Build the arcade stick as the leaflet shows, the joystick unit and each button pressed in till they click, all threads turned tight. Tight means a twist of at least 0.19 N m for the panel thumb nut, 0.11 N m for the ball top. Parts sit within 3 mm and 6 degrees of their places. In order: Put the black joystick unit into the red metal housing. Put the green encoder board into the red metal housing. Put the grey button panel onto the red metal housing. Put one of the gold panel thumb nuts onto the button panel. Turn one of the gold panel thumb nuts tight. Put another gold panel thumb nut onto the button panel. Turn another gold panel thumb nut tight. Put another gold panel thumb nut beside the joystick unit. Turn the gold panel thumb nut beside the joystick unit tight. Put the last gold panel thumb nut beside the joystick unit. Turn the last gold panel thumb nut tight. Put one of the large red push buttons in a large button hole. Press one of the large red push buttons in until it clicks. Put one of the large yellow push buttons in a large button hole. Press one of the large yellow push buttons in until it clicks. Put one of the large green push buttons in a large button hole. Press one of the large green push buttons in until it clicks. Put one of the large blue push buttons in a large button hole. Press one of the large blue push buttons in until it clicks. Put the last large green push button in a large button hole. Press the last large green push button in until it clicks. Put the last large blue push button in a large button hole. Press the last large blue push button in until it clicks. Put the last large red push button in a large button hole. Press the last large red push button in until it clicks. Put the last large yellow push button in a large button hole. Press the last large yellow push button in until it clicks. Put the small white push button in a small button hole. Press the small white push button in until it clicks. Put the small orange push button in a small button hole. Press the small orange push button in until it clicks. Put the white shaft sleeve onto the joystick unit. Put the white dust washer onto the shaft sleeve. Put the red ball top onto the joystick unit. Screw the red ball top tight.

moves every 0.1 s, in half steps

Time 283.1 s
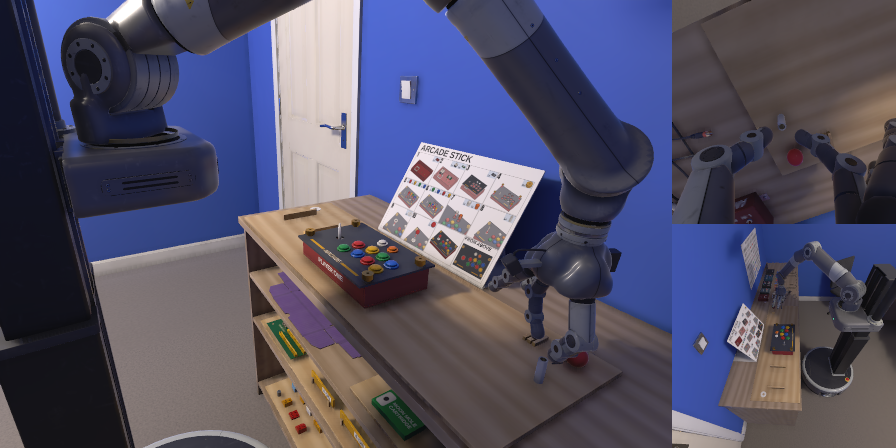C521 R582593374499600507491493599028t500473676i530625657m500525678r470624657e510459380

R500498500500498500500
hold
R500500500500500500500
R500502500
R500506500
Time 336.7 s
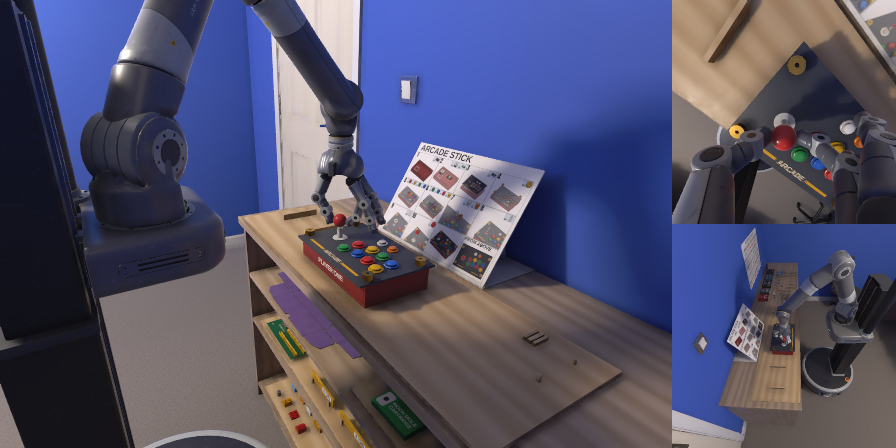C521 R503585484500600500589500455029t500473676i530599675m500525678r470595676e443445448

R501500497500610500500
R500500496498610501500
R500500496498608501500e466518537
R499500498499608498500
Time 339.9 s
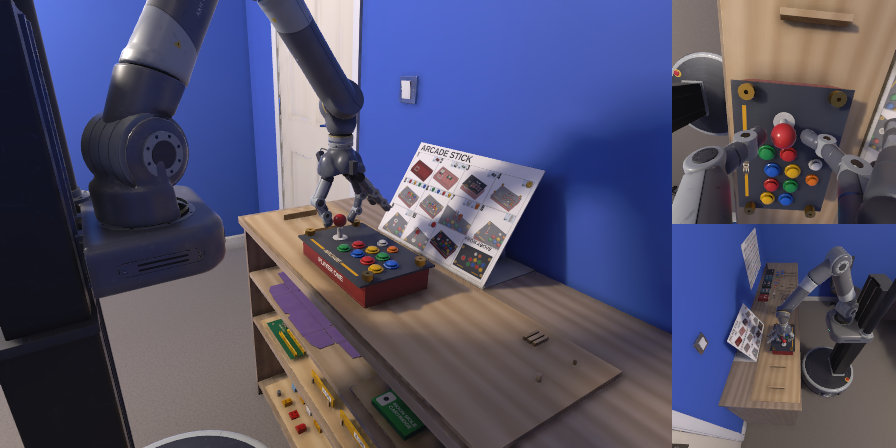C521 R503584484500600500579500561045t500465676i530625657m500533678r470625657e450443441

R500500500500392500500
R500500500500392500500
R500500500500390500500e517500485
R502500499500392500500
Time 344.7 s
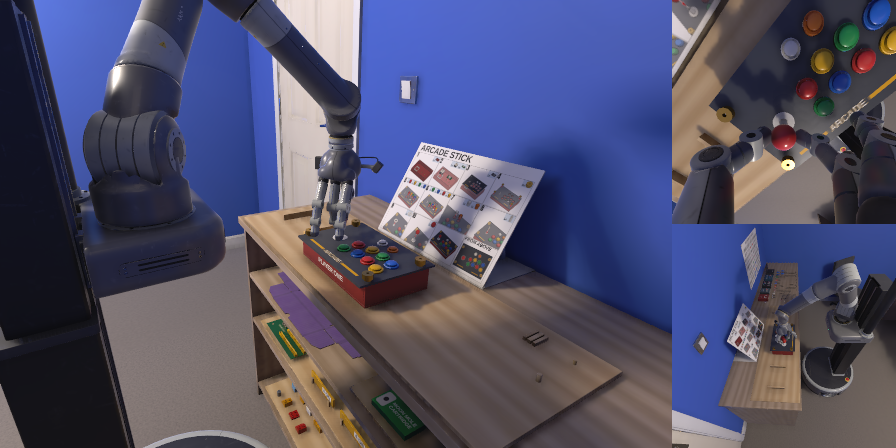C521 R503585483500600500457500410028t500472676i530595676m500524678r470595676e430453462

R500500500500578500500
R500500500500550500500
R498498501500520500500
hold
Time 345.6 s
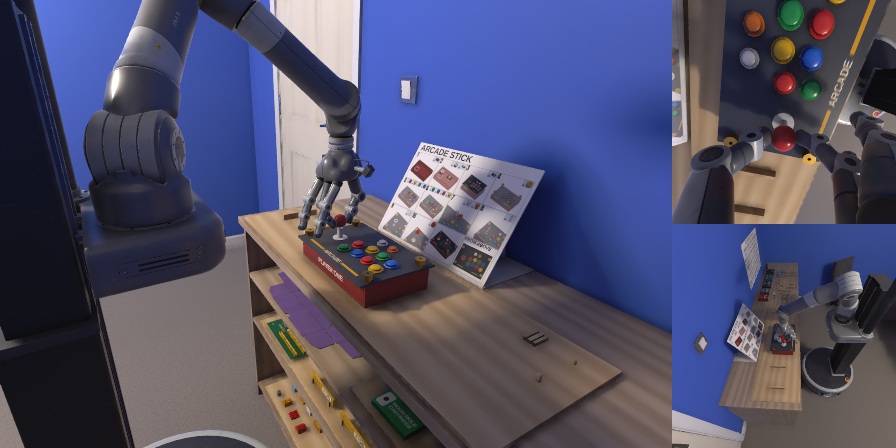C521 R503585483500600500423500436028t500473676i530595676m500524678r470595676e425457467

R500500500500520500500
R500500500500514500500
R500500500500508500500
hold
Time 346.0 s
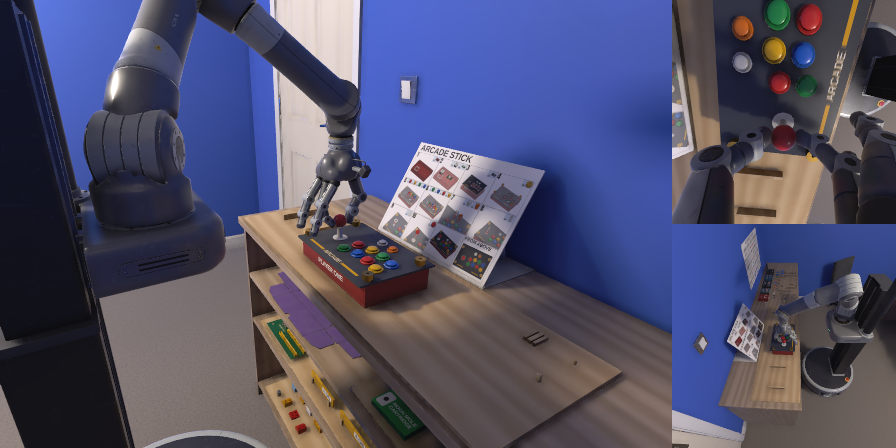C521 R503585483500600500417500444028t500473676i530595676m500524678r470595676e424458468

hold
R500500500500500500500t500509497m500488496
Rt500502499m500497499
Rt500499500m500501500
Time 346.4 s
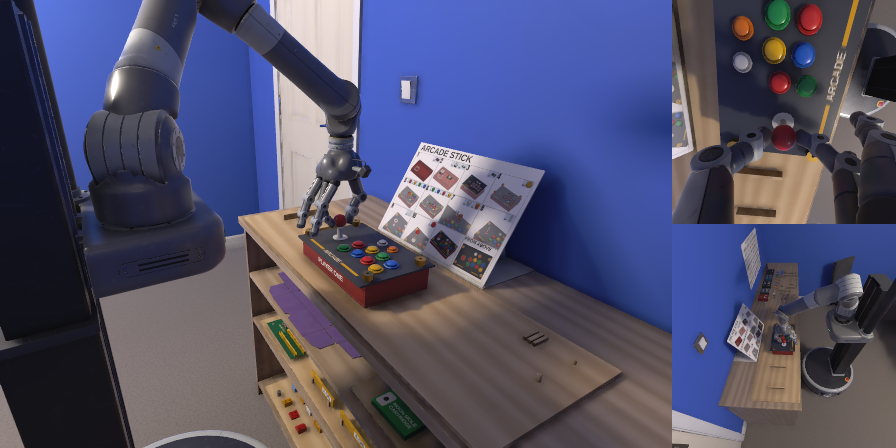C521 R503585483500600500417500444029t500472676i530595676m500525678r470595676e424458468

Rt500498500m500502500
Rt500497500m500503500
Rt500495500i500504498m500505500r500504498
Rt500492500i500516491m500508500r500516491
Rt500494500i500520489r500520489
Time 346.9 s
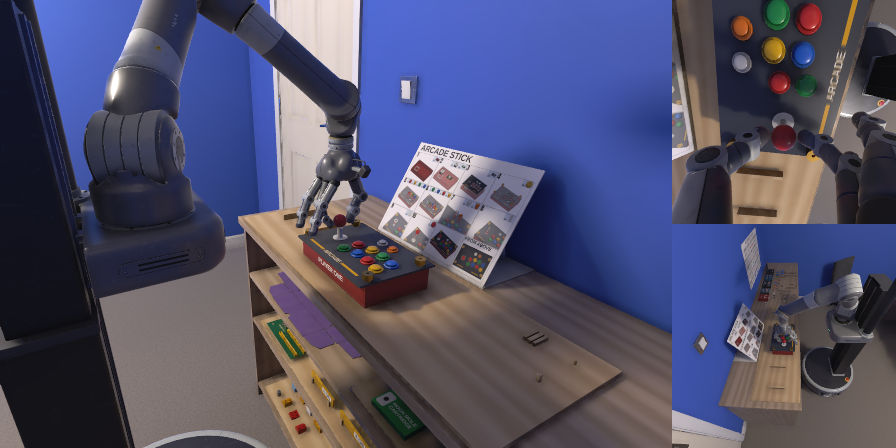C521 R503585483500600500417500444040t500467676i530600674m500530678r470600673e424458468

Ri500520488r500516490
R500494500i500514489r500512492
R500484500i500509493r500510492
R499470498r500508494
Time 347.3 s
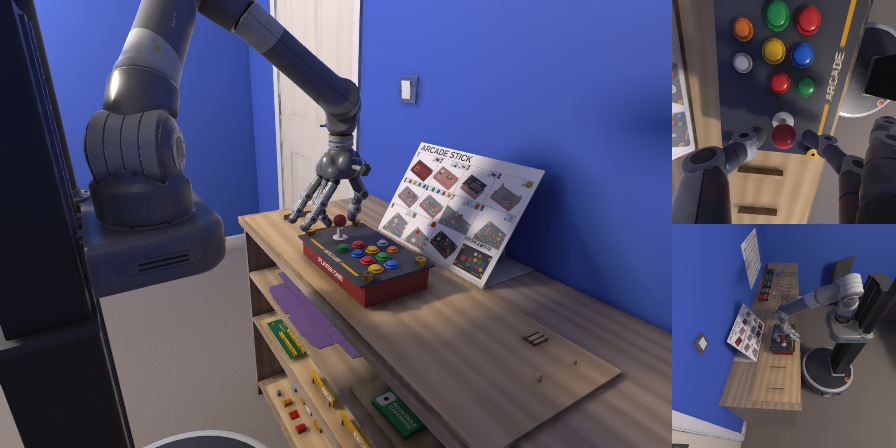C521 R503584483500600500417500445048t500463676i530619662m500534678r470620661e424457467

R497458495t500498500m500502500
R488444488t500490500i500505496m500510500r500502498
R481434481t500484500i500504496m500516500
R476426475i500503497r500501499
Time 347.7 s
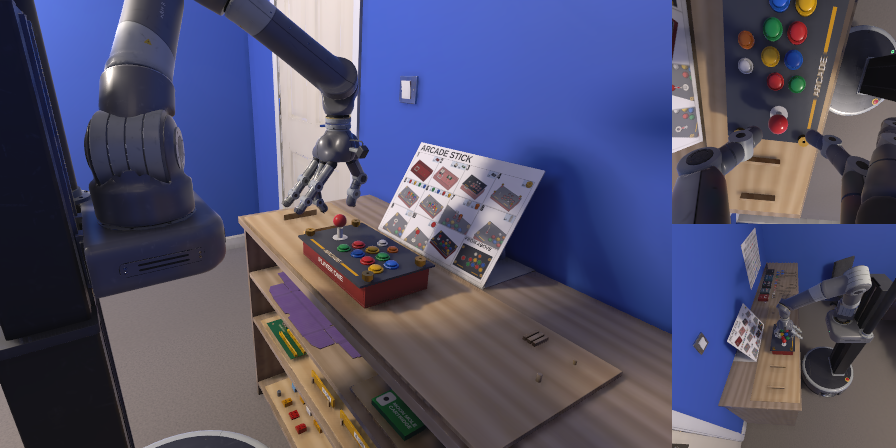C521 R500572481500600500417500444064t500456676i530623658m500543678r470622659e419450459

R474424472r500504496
R472426470
R472428473r500504497
R478444478
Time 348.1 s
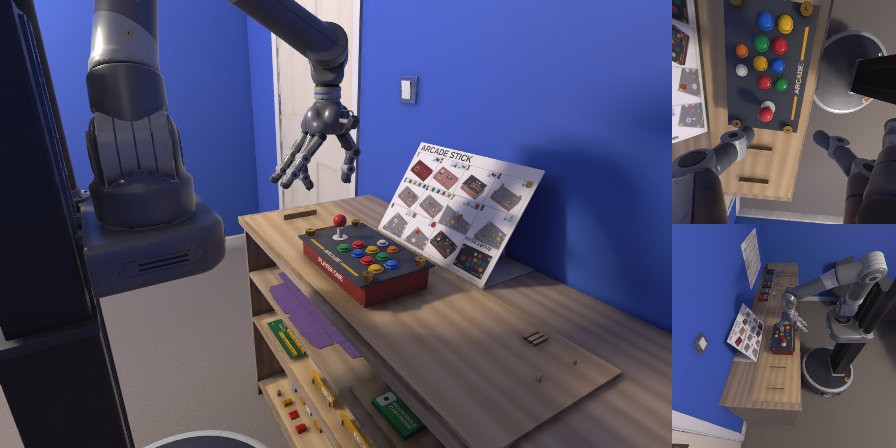C521 R494555475500600501417501445079t500448676i530625657m500550678r470623659e411441444

R485462483r500502498
R493480492
hold
R500500500
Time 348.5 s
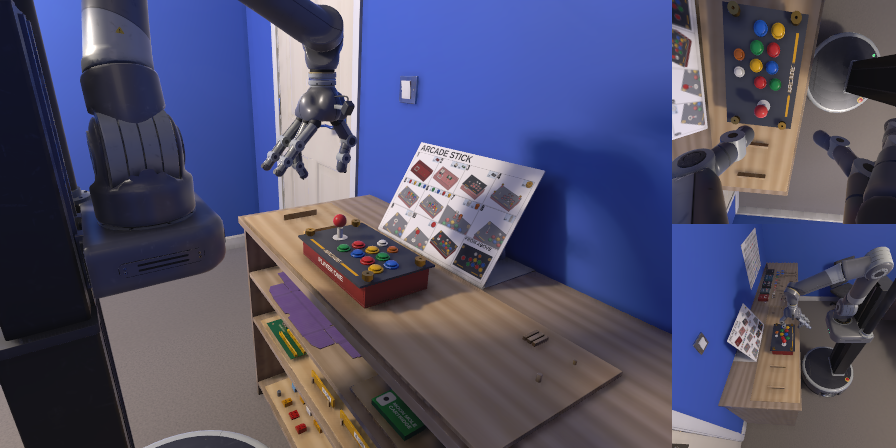C521 R492550473500600500417500444080t500447676i530625657m500550678r470625656e409439439

hold
hold
hold
hold
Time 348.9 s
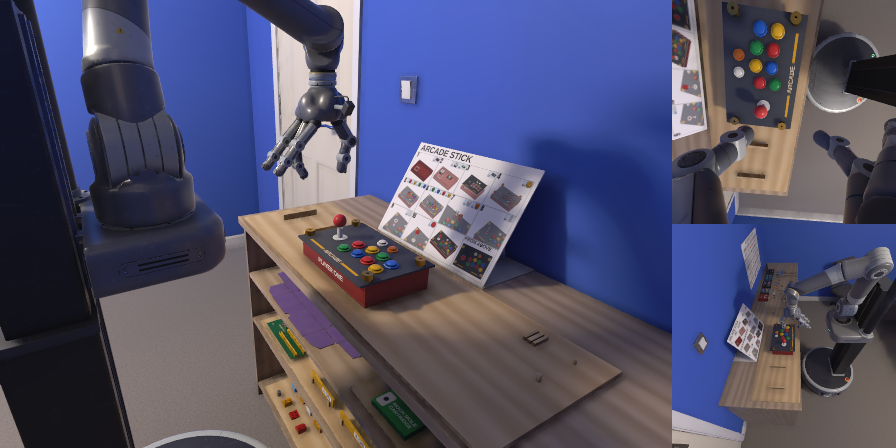C521 R492550473500600500417500445080t500447676i530625657m500550678r470625656e409439439

hold
hold
hold
hold
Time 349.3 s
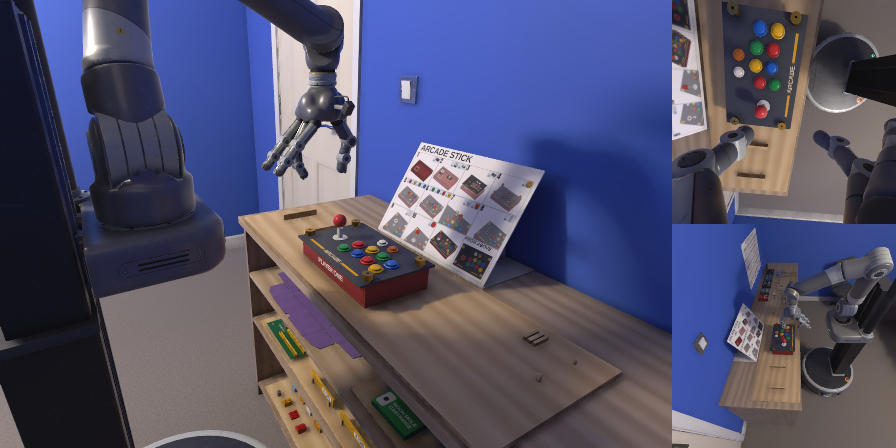C521 R492550473500600500417500444080t500447676i530625657m500550678r470625656e409439439

done
